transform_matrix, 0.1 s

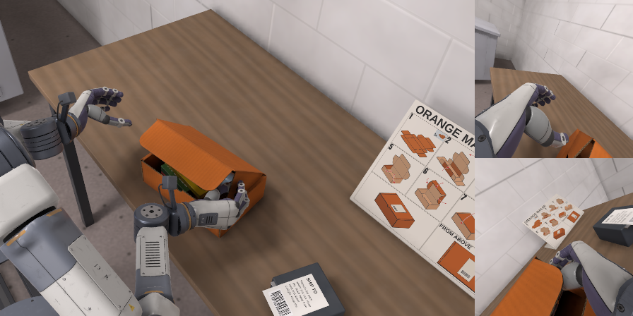R 502 -306 957, 90 35 -24, 36 -93 1, 0, tips 17 42 123, 22 55 125, 4 55 125, -13 53 122, -27 58 108. L 442 18 1013, 84 -34 -43, -41 -91 -9, 75, tips 15 -1 124, 21 -92 126, 4 -91 125, -12 -92 121, -27 -90 109. Base. Camera -40 -746 1798, 53 43 -73, 69 -72 7
right matrix: 0.223 0.363 0.905 0.502 0.097 -0.932 0.350 -0.306 0.970 0.009 -0.243 0.957; gripper: 0.000; thumb: 0.017 0.042 0.123; index: 0.022 0.055 0.125; middle: 0.004 0.055 0.125; ring: -0.013 0.053 0.122; little: -0.027 0.058 0.108
left matrix: 0.358 -0.409 0.839 0.442 -0.247 -0.908 -0.338 0.018 0.900 -0.086 -0.426 1.013; gripper: 0.075; thumb: 0.015 -0.001 0.124; index: 0.021 -0.092 0.126; middle: 0.004 -0.091 0.125; ring: -0.012 -0.092 0.121; little: -0.027 -0.090 0.109
base: 0.000 0.000 0.000

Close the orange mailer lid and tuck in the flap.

right matrix: 0.241 0.373 0.896 0.505 0.095 -0.928 0.361 -0.304 0.966 -0.002 -0.259 0.952; thumb: 0.023 0.080 0.098; index: 0.019 0.033 0.114; middle: 0.005 0.043 0.119; ring: -0.011 0.045 0.118
left matrix: 0.428 -0.593 0.682 0.459 -0.465 -0.792 -0.397 0.011 0.775 -0.147 -0.614 1.055; gripper: 0.076; thumb: 0.015 0.000 0.124; index: 0.021 -0.092 0.125; middle: 0.004 -0.092 0.125; little: -0.028 -0.093 0.108
